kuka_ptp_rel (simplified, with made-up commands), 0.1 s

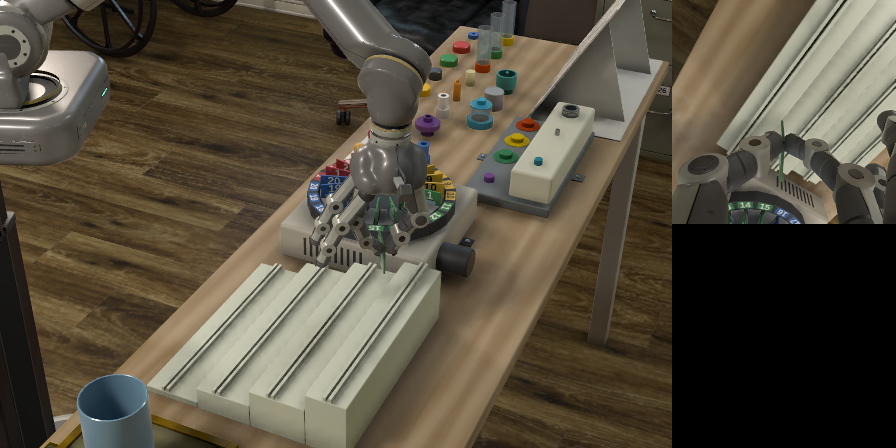R joints -13 54 -44 85 -122 -69 -34, 654 -179 205, -3 -2 -100, -98 -22 4, 0, tips 0 -12 175, 30 98 175, 0 8 177, -30 99 175. Torso joints 941. Base. Camera 678 -1537 1104, -6 84 -54, 100 7 0

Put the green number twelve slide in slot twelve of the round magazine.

PTP_REL {A1 -1.81, A2 0.02, A3 0.50, A4 -0.64, A5 -0.61, A6 -0.62, A7 -0.06}
